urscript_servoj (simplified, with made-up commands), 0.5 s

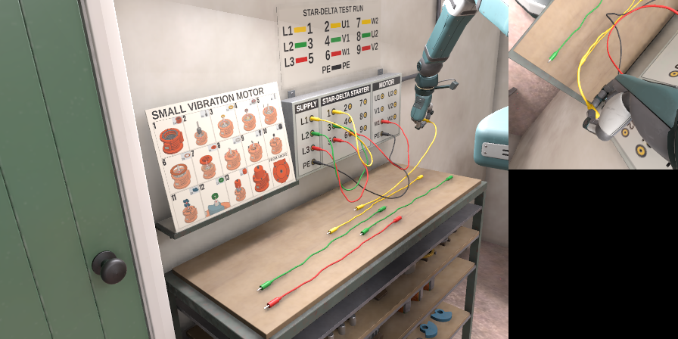R joints 39 55 81 24 -124, 552 -444 1071, 15 -76 -63, 26 64 -72, 1, tips 18 35 106, 19 57 108, 7 45 63. Torso joints 870. Camera -183 1025 1472, 72 -61 -33, -66 -74 -9
servoj([0.6793, 0.9630, 1.4062, 0.4132, -2.1631])
rq_move(252)
set_thumb([0.018, 0.035, 0.106])
set_index([0.019, 0.057, 0.108])
set_middle([0.007, 0.045, 0.063])
set_torso([0.870])

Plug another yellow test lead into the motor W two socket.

servoj([0.6268, 1.1302, 1.0387, 0.6712, -2.3926])
rq_move(255)
set_thumb([0.018, 0.042, 0.104])
set_index([0.020, 0.050, 0.104])
